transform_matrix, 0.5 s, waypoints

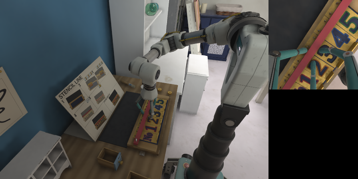R 375 -5 42, 4 -9 -99, -99 -17 -2, 39, tips 0 -27 199, 21 13 199, -22 13 200. Base. Camera 176 634 716, 32 -73 -60, -92 -39 -2
matrix: 0.165 -0.986 0.041 0.375 -0.981 -0.168 -0.094 -0.005 0.100 -0.025 -0.995 0.042; gripper: 0.039; thumb: 0.000 -0.027 0.199; index: 0.021 0.013 0.199; middle: -0.022 0.013 0.200
base: 0.000 0.000 0.000

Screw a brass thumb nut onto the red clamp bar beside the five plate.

matrix: 0.479 -0.875 0.070 0.377 -0.872 -0.483 -0.076 -0.044 0.100 -0.024 -0.995 0.083; gripper: 0.038; thumb: 0.000 -0.026 0.199; index: 0.022 0.013 0.199; middle: -0.022 0.012 0.199
